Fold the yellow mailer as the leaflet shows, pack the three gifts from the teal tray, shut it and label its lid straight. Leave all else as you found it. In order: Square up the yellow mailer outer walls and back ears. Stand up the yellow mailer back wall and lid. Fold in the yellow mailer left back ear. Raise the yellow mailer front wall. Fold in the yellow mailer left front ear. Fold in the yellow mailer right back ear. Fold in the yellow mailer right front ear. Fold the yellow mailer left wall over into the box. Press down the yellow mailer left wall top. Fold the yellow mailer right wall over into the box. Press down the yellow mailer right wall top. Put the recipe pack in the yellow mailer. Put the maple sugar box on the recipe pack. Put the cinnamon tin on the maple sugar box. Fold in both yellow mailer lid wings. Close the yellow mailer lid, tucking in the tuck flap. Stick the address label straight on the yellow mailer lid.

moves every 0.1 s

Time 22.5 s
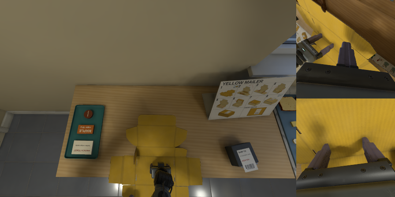C569 R520732234500598518400500502080e552635156 L484725195553566553419557510000e390628175 E500569

R500508500 L519522463509490510500
R500508500 L522528471508490510500
R500511500 L522534489508491510500
R500513500 L521536504507492510500
R500514500 L512523507504495506500
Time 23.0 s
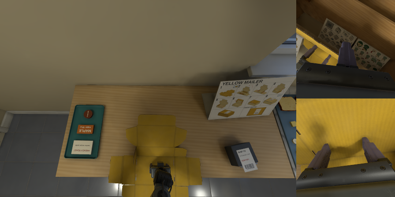C569 R520732234500599517400500502080e552635157 L496741187532564570409542503000e429636159 E500569

L503508502
L496502499499499501500
hold
L499500501
L498500507
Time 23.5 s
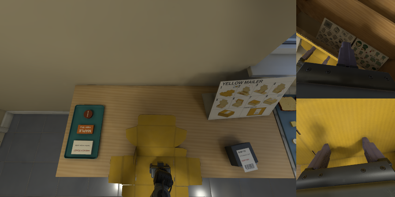C569 R520732234500599517400500502080e552635157 L495742187530565570409541502000e434637159 E500569

L499501514
L499501517
L499498515
L499484507
L499468499
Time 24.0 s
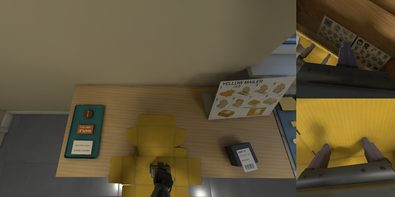C569 R520732234500599517400500502080e552635157 L495737193530565570409541502000e428638160 E500569

L499462504498501500500
L499463513495503500500
L500467523493504500500e462494513
L500473529492504500500e467497518
L500482535491504500500e473501520
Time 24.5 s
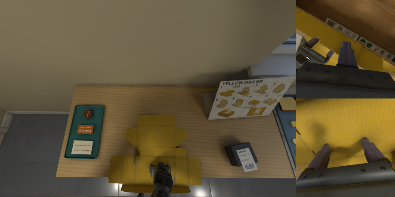C569 R520732234500599517400500502080e552635157 L496722201533573560408540502000e409633164 E500569

L501492539491504500500e480504522
L500505541493503500500e488508524
L499515538495502500500e495511524
L499520528
L498517517500500499500
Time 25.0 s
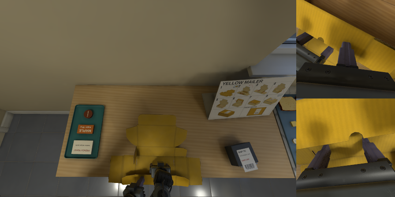C569 R520732234500599517400500502080e552635157 L496725219537580548409541502000e403637175 E500569

L492503499497502494500
L484493483493504490500
L470494470492504490500
L463500467492504490500
L458507477493504489500
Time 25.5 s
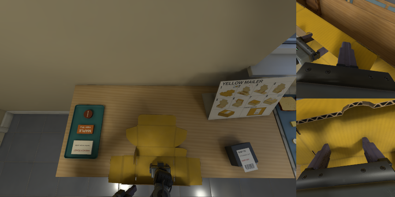C569 R520732234500599517400500502080e552635157 L484723207554576536418557503000e387627179 E500569

L457510490493504489500
L468507511493504491500
L485502530495503493500
L509496536497502496500e498505522
L527493530e508514514
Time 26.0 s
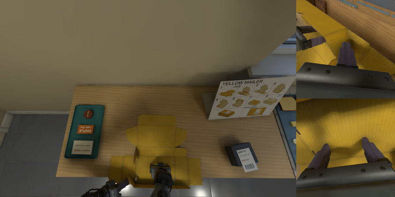C569 R520732234500599517400500502080e552635157 L475724215564572526425566502000e377621191 E500569

L538494518496502504500
L539497505493505509500
L537502493492507511500
L534507483491507511500
L525509481493505509500
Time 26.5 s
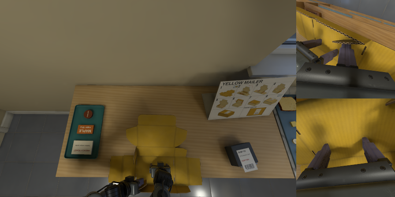C569 R520732234500599517400500502080e552635157 L497724215553584510416553502000e388633194 E500569

L514507484495503506500
L504504490
R501512500 L498501499
R501505500 L485495512504497495500
R503496500502500501460 L473489524508494490500
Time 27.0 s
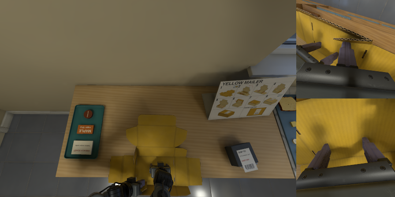C569 R520732234500599517400500502080e552635157 L497725214553584509415553502000e390635193 E500569

R516487501507501505460 L464491520510493488500
R531481502512503510460 L464495512510493488500
R542484500514503512500e548472469 L469492502506496496500e479476500
R543489502515502513500 L474486501502498506500
R543493503516502514460 L486479505500499513500
